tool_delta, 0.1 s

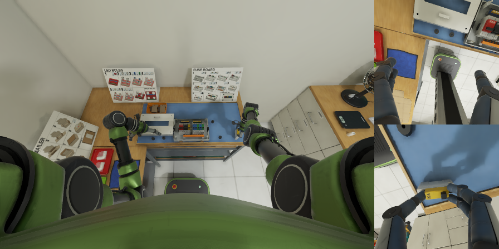R 396 946 418, 2 100 3, 20 -4 98, 40, tips 0 -28 145, 12 29 146, -12 28 146. L -247 733 297, -2 100 4, 99 1 16, 126, tips 0 84 140, 12 -83 141, -12 -83 142. Base. Head 0 63. Camera 1027, 0 89 45, 100 0 0

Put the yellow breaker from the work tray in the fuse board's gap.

R500499494500500500485t500510497i500491498m500491498 L500500500t500500500i500500500m500500500 E500500
